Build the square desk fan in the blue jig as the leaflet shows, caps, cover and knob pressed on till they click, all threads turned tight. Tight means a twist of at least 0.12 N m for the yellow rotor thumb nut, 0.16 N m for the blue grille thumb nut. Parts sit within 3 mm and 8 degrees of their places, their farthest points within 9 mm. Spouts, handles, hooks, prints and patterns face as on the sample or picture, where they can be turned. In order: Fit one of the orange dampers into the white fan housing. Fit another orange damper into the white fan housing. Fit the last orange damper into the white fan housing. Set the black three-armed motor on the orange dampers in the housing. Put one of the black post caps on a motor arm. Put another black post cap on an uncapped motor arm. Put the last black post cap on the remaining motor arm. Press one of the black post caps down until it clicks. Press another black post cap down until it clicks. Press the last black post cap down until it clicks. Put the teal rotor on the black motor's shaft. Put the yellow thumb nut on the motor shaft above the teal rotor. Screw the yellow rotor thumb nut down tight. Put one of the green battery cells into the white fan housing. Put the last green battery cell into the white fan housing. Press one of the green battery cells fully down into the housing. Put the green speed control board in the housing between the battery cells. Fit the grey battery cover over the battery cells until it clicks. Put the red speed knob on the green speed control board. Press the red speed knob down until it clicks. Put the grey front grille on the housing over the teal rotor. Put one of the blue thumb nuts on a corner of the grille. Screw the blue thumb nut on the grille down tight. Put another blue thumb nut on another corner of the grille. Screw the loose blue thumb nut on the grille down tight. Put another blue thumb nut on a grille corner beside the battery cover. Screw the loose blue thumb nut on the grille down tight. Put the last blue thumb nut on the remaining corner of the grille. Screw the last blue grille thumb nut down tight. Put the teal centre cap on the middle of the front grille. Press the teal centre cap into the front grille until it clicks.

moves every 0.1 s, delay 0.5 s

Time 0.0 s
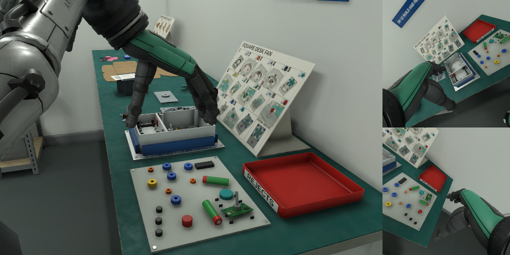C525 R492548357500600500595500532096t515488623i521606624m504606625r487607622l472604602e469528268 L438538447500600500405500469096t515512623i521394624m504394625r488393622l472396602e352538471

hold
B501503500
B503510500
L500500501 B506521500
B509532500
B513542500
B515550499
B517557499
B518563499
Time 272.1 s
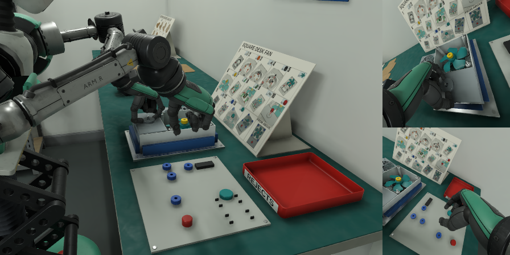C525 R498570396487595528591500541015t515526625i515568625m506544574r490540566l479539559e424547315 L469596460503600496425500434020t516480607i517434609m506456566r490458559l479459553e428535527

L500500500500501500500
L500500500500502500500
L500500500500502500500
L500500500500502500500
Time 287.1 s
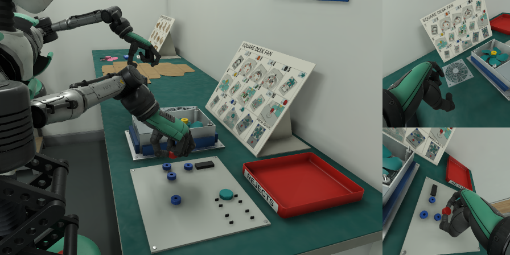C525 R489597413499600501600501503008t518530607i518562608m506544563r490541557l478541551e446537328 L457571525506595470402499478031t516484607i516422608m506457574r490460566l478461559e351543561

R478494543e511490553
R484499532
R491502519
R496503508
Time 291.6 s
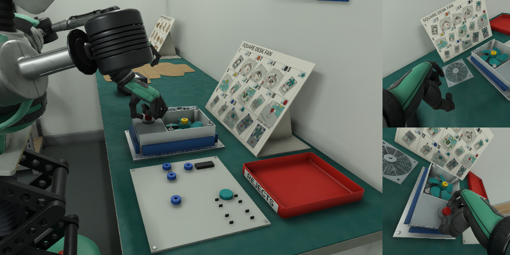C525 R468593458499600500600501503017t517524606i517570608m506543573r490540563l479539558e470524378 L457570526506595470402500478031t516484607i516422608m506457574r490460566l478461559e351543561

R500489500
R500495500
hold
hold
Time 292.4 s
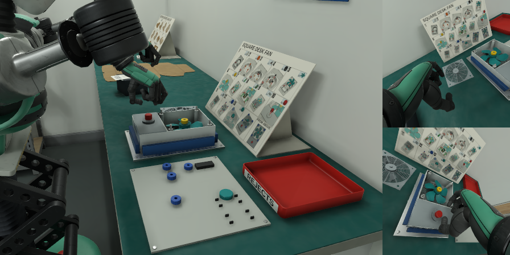C525 R469582457499600500600501503017t517524606i517570608m506544574r490540566l478539559e468519376 L457570526506595470402500478031t516484607i516422608m506457574r490460566l478461559e351543561

Rt544550482i504562490m497581544r494550554l493522541
Rt522558469i508546484m499602513r492594532l483565536
Rt495550470i508522488m501575485r493594496l479579508
Rt488530479i506510492r499556477l487555489
Rt494510492i502501500m500506495
Rt498494505i494479517m499480512r501496504l501502499
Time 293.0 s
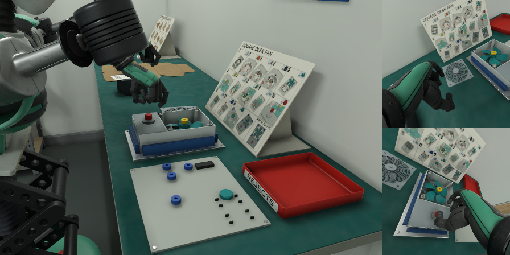C525 R469582457499600500600501503020t552545608i517605617m505555610r490541588l479538570e468519376 L457570526506595470402500478031t516484607i516422608m506457574r490460566l478461559e351543561

Rt494479514i491446529m499433515r502455521l503483510
Rt482465514i492420522m501405482r505411504l511441508
Rt471457503i498430507m503424455r507412464l516426478
Rt471463494i501460497m502465455r506447446l513446459
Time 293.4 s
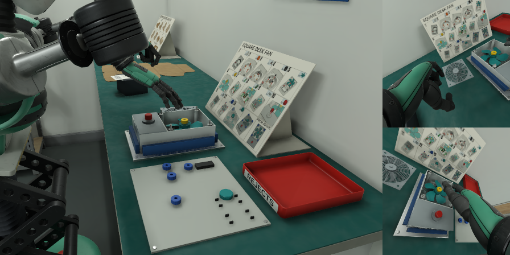C525 R469582457499600500600501503027t560602574i526641600m504647608r482642601l459616591e468519376 L457570526506595470402500478031t516484607i516422608m506457574r490460566l478461559e351543561

Rt479476493m501493478l509480466
Rt490489498i500496499m500499493l503498487
Rt493496497i499501500l501500495
R500501500i500499500l500501496
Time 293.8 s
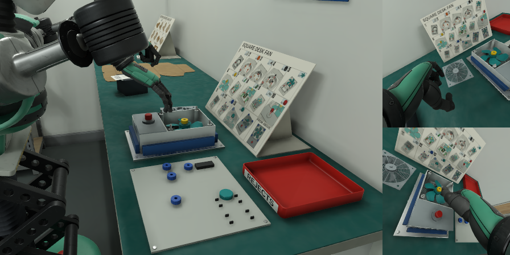C525 R469582457499600500600501503000t552583587i517591628m504578621r484593620l464593603e468519376 L457570526506595470402500478031t516484607i516422608m506457574r490460566l478461559e351543561

R499504500t499499498
R499507499t499500498
R498509499t499500498
R499510499
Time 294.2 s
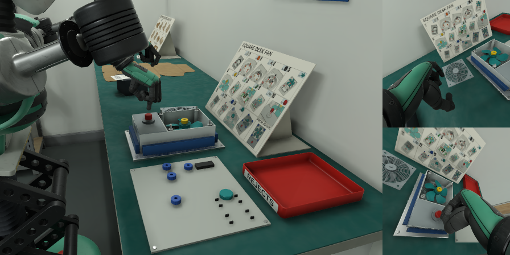C525 R469582457499600500600501503000t523545584i518549625m506544575r490540567l477538563e468519376 L457570526506595470402500478031t516484607i516422608m506457574r490460566l478461559e351543561

R500511500
R500512500
R499515500
R499518500i499502501
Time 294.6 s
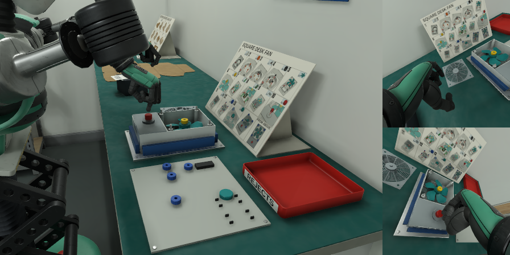C525 R468584457499600500600501503000t522544581i518548625m506543575r490540566l478539560e469520376 L457570526506595470402500478031t516484607i516422608m506457574r490460566l478461559e351543561

R498520500
R497520500i499506502
Ri499505502
R497520500
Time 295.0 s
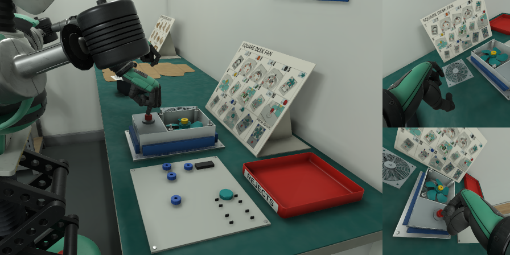C525 R469586457500600501600500503000t521544580i518545624m506543575r490540566l478539560e469521376 L457570525506595470402500478031t516484607i516422608m506457574r490460566l478461559e351543561

Ri499505502
Ri498507503
R501501501500500500500i498509503 L502501501
hold
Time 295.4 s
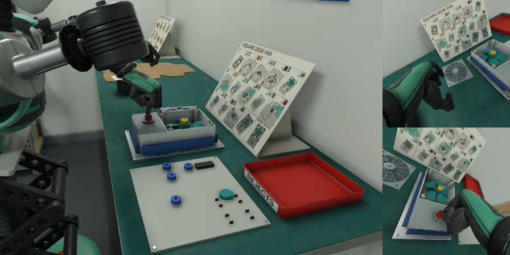C525 R469587457501600502600499502000t521543580i518543623m506543575r490540566l478539560e469522376 L457570525506595470402500478031t516484607i516422608m506457574r490460566l478461559e351543561

Ri498509503
L500499500
hold
R501502501i499507502
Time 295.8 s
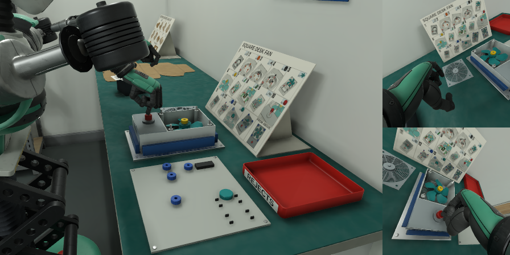C525 R469587457501600502600499502000t521543580i518542623m506543575r490540566l478539560e469522376 L457570525506595470402500478031t516484607i516422608m506457574r490460566l478461559e351543561

R501501500
R501500500
R500500500
R500499500
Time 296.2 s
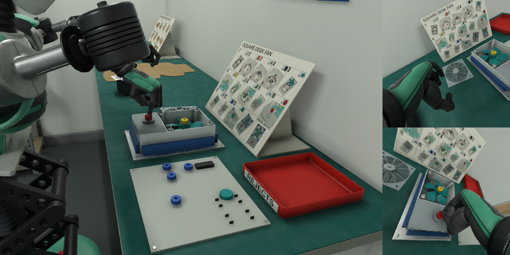C525 R470586457501600503600499502000t521544580i517547624m506543575r490540566l478539560e469522376 L457571525506595470402500478031t516484607i516422608m506457574r490460566l478461559e351543561

R500497499
R501494500i499502501
R500487500i500497499
R500482500
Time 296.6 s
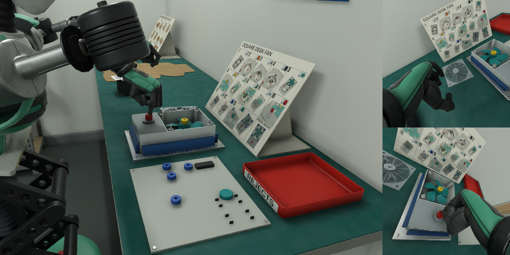C525 R470586457501600502600499502000t521544580i517549625m506543575r490540566l478539560e469521375 L457571526506595470402500478031t516484607i516422608m506457574r490460566l478461559e351543561

R500478499i501497499
R500477500
R500481500i500499500e496491498
R500486500i500499500e496492500
